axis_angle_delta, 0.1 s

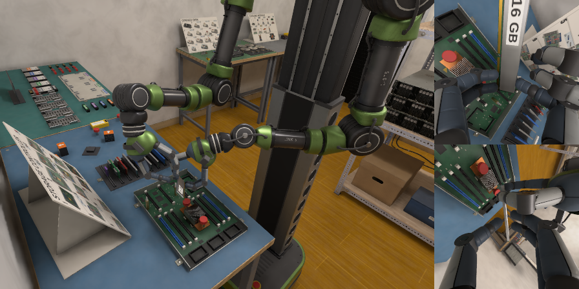R 495 -59 200, -33 66 -67, -74 27 62, 13, tips 0 -16 145, 12 15 147, -12 15 147. L 462 -58 148, 64 -11 -76, 49 -71 51, 24, tips 0 21 129, 12 -20 130, -12 -20 130. Base. Camera 829 411 702, -61 -55 -57, -71 71 7

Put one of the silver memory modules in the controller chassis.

right position: -0.6 1.3 -1.3; rotation: -0.29 0.15 -0.95 0.4; gripper: 1.3; thumb: 0.0 0.1 0.0; index: 0.0 0.0 0.0; middle: 0.0 0.0 0.0
left position: 0.0 0.0 0.0; gripper: 0.9; thumb: 0.0 -0.4 -0.2; index: 0.0 0.4 -0.2; middle: 0.0 0.5 -0.3
base: 0.0 0.0 0.0
